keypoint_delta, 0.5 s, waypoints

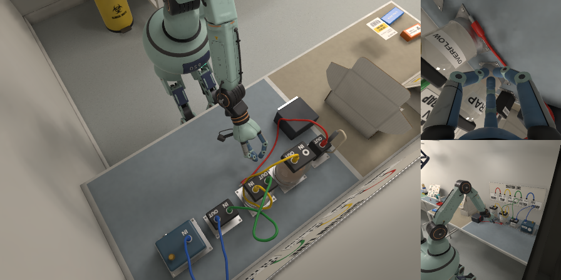R 151 921 353, 39 72 -57, 51 34 79, 8, tips 0 -12 145, 11 6 146, -10 6 145. Base. Camera 991, -1 91 41, 100 2 0

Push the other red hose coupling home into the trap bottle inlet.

R505511490499499496503502503t500499501i501501501m498501502 B500500500
